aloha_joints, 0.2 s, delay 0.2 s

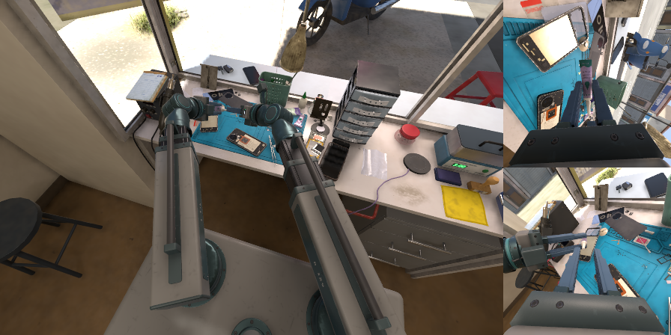R joints -31 51 51 43 -41 166, 584 271 146, 42 77 -47, 57 -64 -53, 26. L joints 30 17 17 39 -54 -131, 610 347 109, 76 -16 -63, 65 10 76, 20. Torso joints 550. Camera 27 22 706, 51 16 -84, 31 -95 0
[0.515, 0.017, 0.017, 0.685, -0.946, -2.285, 0.25, -0.536, 0.051, 0.051, 0.755, -0.708, 2.890, 0.33, 0.550]

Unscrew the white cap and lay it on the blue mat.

[0.519, 0.016, 0.016, 0.709, -0.938, -2.301, 0.15, -0.534, 0.050, 0.050, 0.782, -0.698, 2.869, 0.33, 0.514]
